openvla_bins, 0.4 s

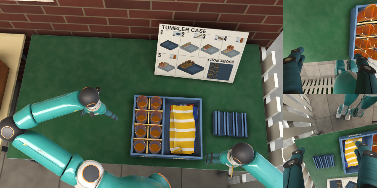R 341 281 1202, 1 35 94, -98 -18 8, 126, tips 0 -75 145, 12 74 147, -12 74 147. L -185 91 1276, 1 34 94, 98 18 -8, 126, tips 0 75 146, 12 -74 146, -12 -74 146. Base. Camera 1461, -1 -34 -94

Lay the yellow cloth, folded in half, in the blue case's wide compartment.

done
